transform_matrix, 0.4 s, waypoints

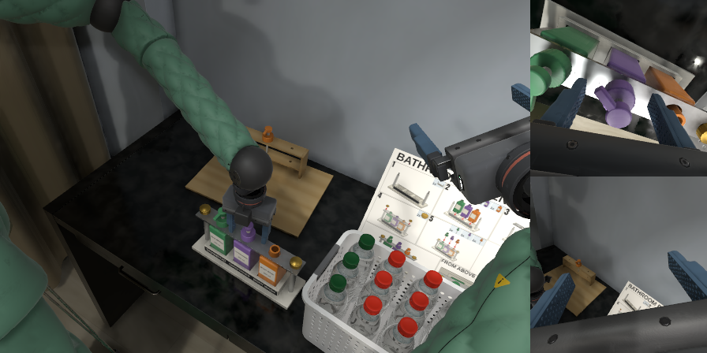R 582 -511 630, 71 67 -21, 68 -59 43, 110. L 553 -196 142, -1 0 -100, 35 -94 0, 73. Base. Camera 129 -574 896, 55 44 -71, 66 -75 5
right matrix: -0.165 0.683 0.711 0.582 0.452 -0.589 0.670 -0.511 0.877 0.432 -0.211 0.630; gripper: 0.110
left matrix: 0.938 0.345 -0.008 0.553 0.345 -0.939 -0.003 -0.196 -0.009 0.000 -1.000 0.142; gripper: 0.073
base: 0.000 0.000 0.000

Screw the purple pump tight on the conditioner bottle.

right matrix: -0.166 0.683 0.711 0.582 0.453 -0.588 0.670 -0.511 0.876 0.433 -0.212 0.630
left matrix: 0.286 0.958 -0.006 0.552 0.958 -0.286 0.000 -0.196 -0.002 -0.005 -1.000 0.141
